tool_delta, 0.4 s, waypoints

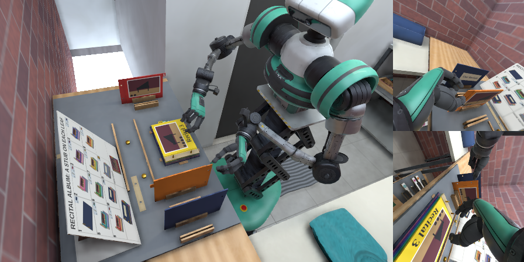R 37 747 704, -59 76 -28, 40 -3 -92, 50, tips 15 14 124, 24 80 126, 6 80 125, -10 41 66, -21 39 60. L 155 718 493, -84 42 -34, -38 0 93, 20, tips 15 -29 124, 24 -64 125, 7 -64 125, -10 -40 66, -21 -39 59. Base. Camera 868, 8 74 67, 99 -11 0

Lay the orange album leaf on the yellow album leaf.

R507467483514446481479t500509500i500488500m500488500r500500499l500500500 L499500499500500500501t501500500i500500500m500500500r500500500l500500500 B500500500
